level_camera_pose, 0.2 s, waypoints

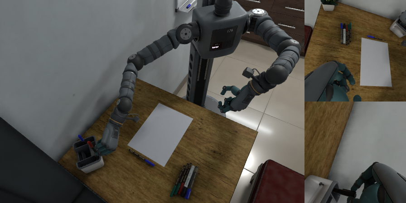R -289 772 349, -82 53 -23, 28 2 -96, 3, tips 15 32 124, 16 57 125, 6 44 66, -10 41 59, -21 40 53. L 221 662 511, -51 57 65, 28 -60 75, 12, tips 18 -27 107, 18 -66 108, 6 -43 74, -10 -40 66, -22 -39 59. Camera 1656, -6 79 61, 100 8 0
R428693337418553477528502404003t500500500i500500500m500500500r500500500l500500500 L555666378449557565528440575012t500500500i500500500m500500500r500500500l500500500

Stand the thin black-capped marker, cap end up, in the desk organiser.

R426691337426565481529504404000t500506498i501496499m500500501r500500501 L555666378449558564527440576013
